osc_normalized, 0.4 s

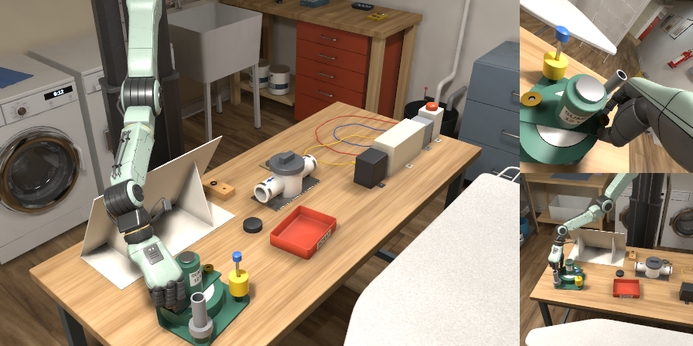R 725 -265 923, -4 -1 -100, 99 13 -4, 16, tips 16 32 149, 24 80 151, 9 53 84, -14 50 76. Base. Camera 1600 -531 1819, -73 43 -53, 51 86 -1

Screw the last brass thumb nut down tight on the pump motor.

[0.000, 0.000, 0.000, 0.000, 0.000, 0.000, 1.00, -0.040, 0.077, 0.002, 0.036, -0.069, -0.004, 0.000, 0.000, 0.000, 0.000, 0.000, 0.000, 0.000, 0.000, 0.000]
